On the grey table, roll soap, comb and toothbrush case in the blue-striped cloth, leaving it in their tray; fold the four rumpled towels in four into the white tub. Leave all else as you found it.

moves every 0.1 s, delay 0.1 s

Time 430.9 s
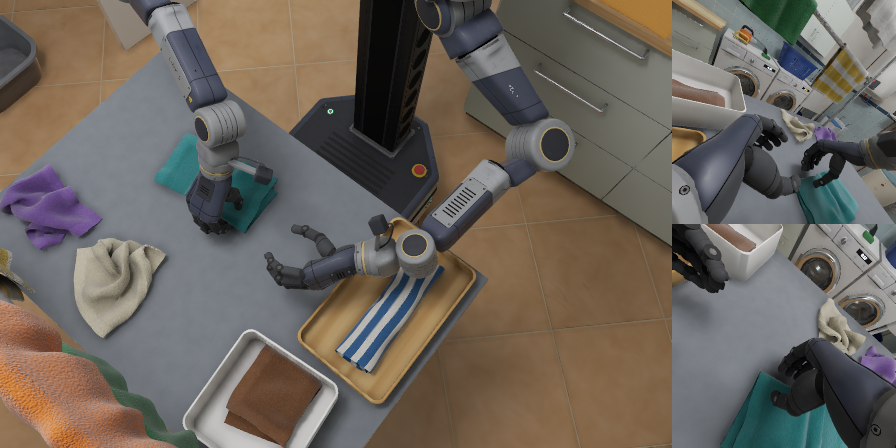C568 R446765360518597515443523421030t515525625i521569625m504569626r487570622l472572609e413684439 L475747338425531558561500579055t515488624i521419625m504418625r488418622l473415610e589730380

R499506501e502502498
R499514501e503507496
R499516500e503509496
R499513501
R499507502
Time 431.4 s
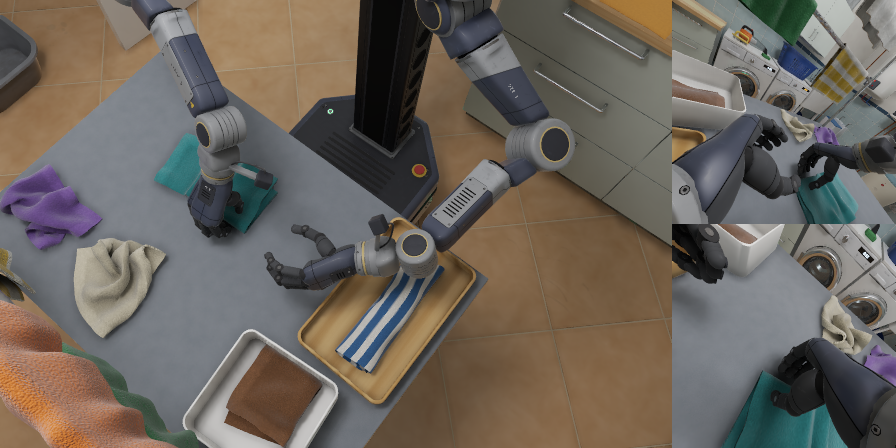C568 R446770360518597515444523421030t515525625i521569625m504569626r487570622l472572609e413686438 L475747338425531558561501579055t515488624i521419625m504418625r488418622l473415610e589730380

hold
hold
hold
R501500502t500505500i500495500m500495500r500496500l500495500
Rt500506500m500494500r500495500
R502499503t500506500i500494500m500494500r500495500l500495500
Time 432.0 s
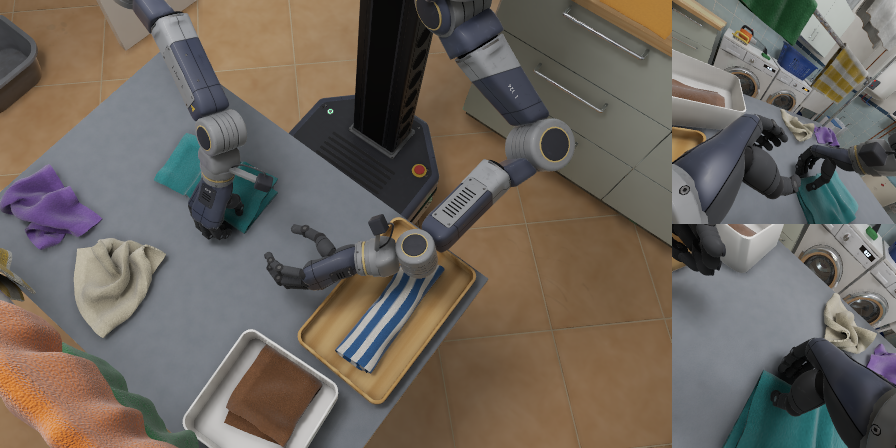C568 R446772360518597515443522421028t515526625i521568626m504568626r487569622l472571609e413687438 L475747338425531558561500579055t515488624i521419625m504418625r488418622l473415610e589730380

Rt500505500i500494500m500494500r500495500l501495500
R501499503t500505500i500494500m500494500r500495500l501495500
R501499504t500505500i500494500m500494500r500495500l500495500
R501499504t500505500i500494500m500494500r500495500l500496500
R501499503t500505500i500494500m500494500r500495500l500496500
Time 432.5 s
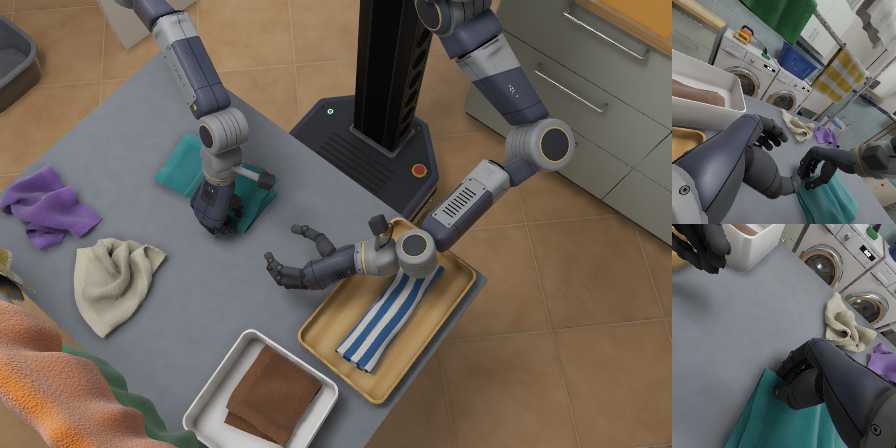C568 R447772361518597515444523421009t515534625i521559626m504558626r487560622l473562609e413687438 L475747338425531558561500579055t515488624i521419625m504418625r488418622l473415610e589730380

Rt500506499i500494499m500494499r500495500l500496500
Rt500506499i500493499m500493499r500495500l500496500
Rt500508499m500493499r500495500l500496500
Rt500503499i500493498r500494500l500495500
Rt501518494i499490496m501495497r500494500l500493500
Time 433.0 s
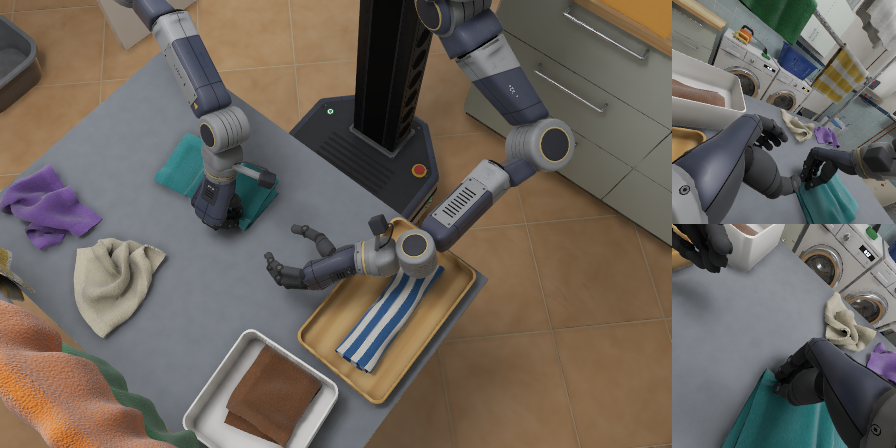C568 R447772361518597515443522421000t515537626i521553626m504550626r487552622l472556609e413687438 L475747338425531558561500579055t515488624i521419625m504418625r488418622l473415610e589730380

Rt503531487i498483493m501491495
Rt505541480i498478490m501489494
Ri497479490
Rt505539480i496479490m503489494
Ri497478489
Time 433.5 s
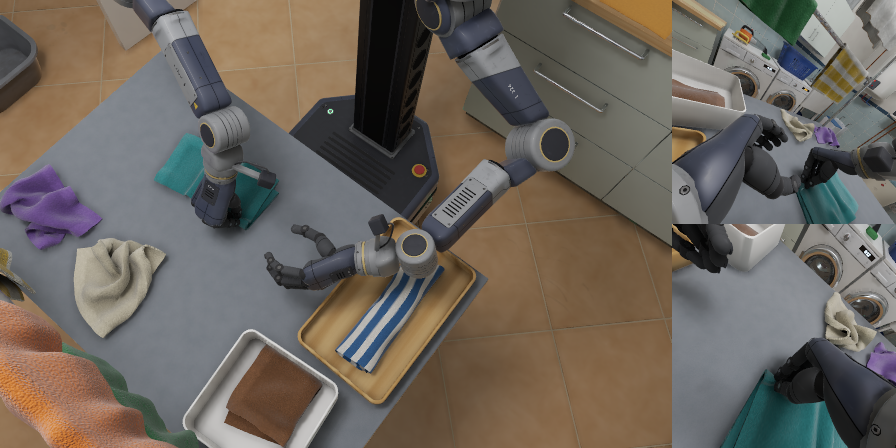C568 R447772361518597515444522421000t514540625i521551626m502549626r487547622l472549609e413687438 L475747338425531558561500579055t515488624i521419625m504418625r488418622l473415610e589730380

hold
R500495502t505538480
R500490502
R501487502
R501487502
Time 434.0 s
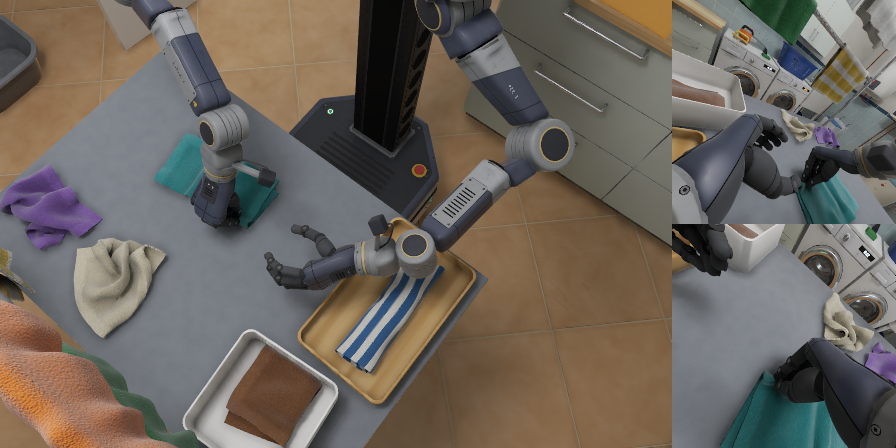C568 R447770362518597515443523421000t515540625i522552626m503549626r487547622l472549609e413686438 L475747338425531558561500579055t515488624i521419625m504418625r488418622l473415610e589730380

R501487502499500500500
R501486502498500500500
R501484503497501500500e498489504
R501482504497501500500e498486505
R502478505496500500500
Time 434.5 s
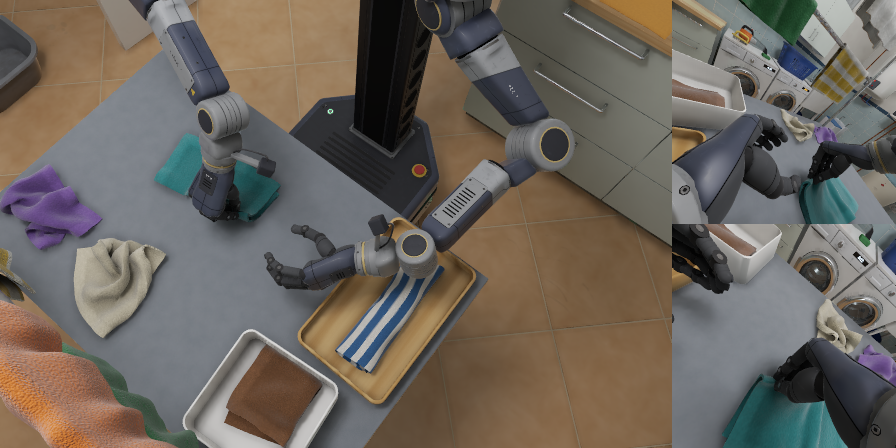C568 R448763362518598512443520420000t515540625i522552626m503549626r487547622l472549609e412682440 L475747338425531558561500579055t515488624i521419625m504418625r488418622l473415610e589730380

R503474505495500500500
R503473505495500500500
R502473506494500501500e497484509
R502473506494501501500e497483510
R502474506494501500500e498485509
